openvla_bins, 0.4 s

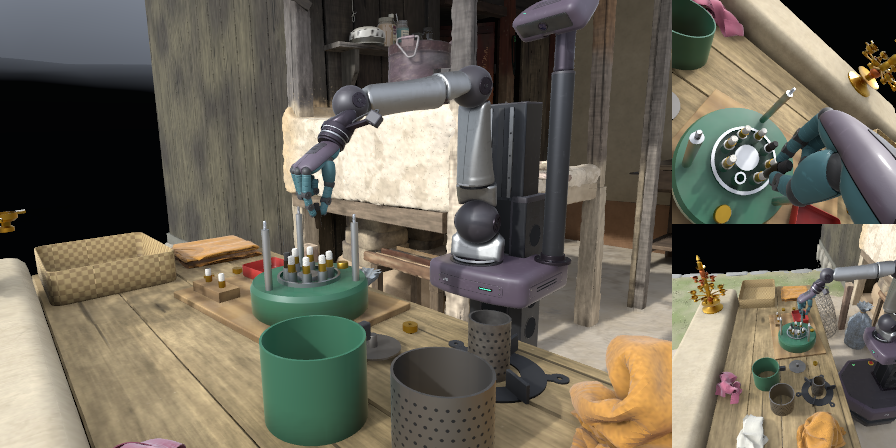R -37 -30 919, 6 99 16, -77 15 -62, 2, tips 15 35 124, 16 60 126, 7 44 65, -10 41 58, -22 40 52. Base. Camera 347, -4 -98 -19

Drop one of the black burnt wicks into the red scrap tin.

88 89 167 100 130 104 0 128 128 128 128 128 128 128 128 128 127 129 128 128 129 128 128 128 128
